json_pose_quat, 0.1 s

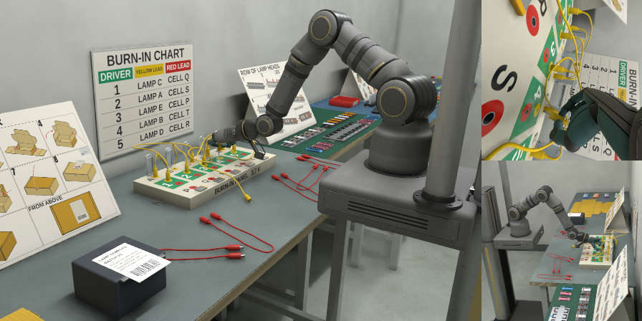R 629 -83 73, 63 -51 -58, 70 70 15, 1, tips 15 28 90, 16 46 92, 5 38 52. Base. Camera -182 1059 499, 51 -80 -32, -84 -54 2
{"arm": {"position": [0.629, -0.083, 0.073], "rotation": [0.445, 0.374, 0.806, -0.113], "gripper": 0.001, "thumb": [0.015, 0.028, 0.090], "index": [0.016, 0.046, 0.092], "middle": [0.005, 0.038, 0.052]}, "base": [0.000, 0.000, 0.000]}

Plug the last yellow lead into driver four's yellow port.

{"arm": {"position": [0.628, -0.083, 0.071], "rotation": [0.430, 0.361, 0.816, -0.140], "gripper": 0.000, "thumb": [0.016, 0.042, 0.083], "index": [0.018, 0.034, 0.084]}}
